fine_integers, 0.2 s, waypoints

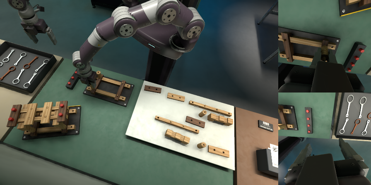R 510 -397 224, 0 0 -100, 64 -77 0, 94. L 479 -98 62, 0 0 -100, 42 -91 0, 25. Base. Camera 650 388 819, -38 -28 -88, -67 74 5
51040,-39667,22439,29545,10670,-23,9400,47898,-9755,6179,-30629,-6816,47,2482,0,0,0

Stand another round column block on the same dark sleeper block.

51056,-39694,22418,29541,10669,-27,9400,47926,-9758,5370,-30603,-6803,19,1688,9,5,-5
